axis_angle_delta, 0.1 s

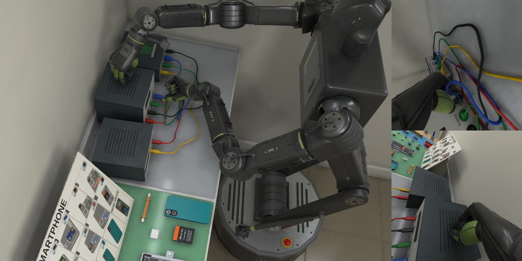R 667 -54 165, 4 5 -100, 56 83 6, 0, tips 13 38 124, 16 56 126, 6 43 74, -10 41 66, -21 39 59. L 539 -92 38, 80 20 -56, -9 97 21, 0, tips 16 -39 125, 22 -48 125, 6 -45 63, -10 -43 56, -22 -41 51. Base. Camera 424 878 1345, -1 -54 -84, -99 -11 8

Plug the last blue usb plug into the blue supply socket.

right position: -0.1 0.0 -1.9; rotation: 0.01 1.00 0.03 0.7; thumb: 0.3 -0.2 0.2; index: 0.0 0.0 0.0; middle: 0.0 0.0 -0.1; ring: 0.0 0.0 0.0; little: 0.0 0.0 0.0
left position: 1.1 0.0 0.1; rotation: 0.14 -0.86 -0.50 0.3; thumb: 0.1 -1.7 -0.6; index: -0.3 1.2 -0.5; middle: 0.0 0.0 0.0; ring: 0.0 0.0 0.1; little: 0.1 0.0 0.0
base: 0.0 0.0 0.0
